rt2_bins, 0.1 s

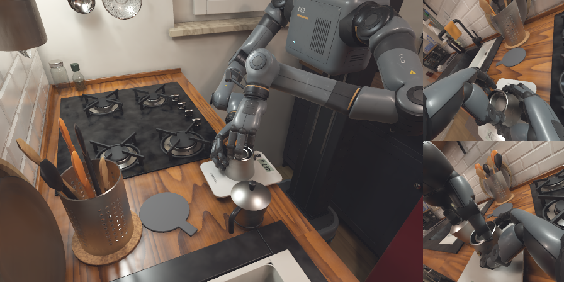R 520 256 44, -3 91 -41, 100 3 1, 73, tips 17 2 124, 27 89 124, 6 92 125, -13 42 57. L 524 262 93, 0 -1 -100, -67 -74 0, 55, tips 17 -9 124, 27 -82 125, 6 -80 124, -13 -41 60. Camera 827 773 536, -32 -75 -58, -92 38 2

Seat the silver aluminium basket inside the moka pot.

0 128 128 128 128 128 128 102 128 128 128 128 128 128 128 128 128 128 128 128 128 128 128 128 128 128 106 128 128 128 128 130 128 128 128 128 128 128 130
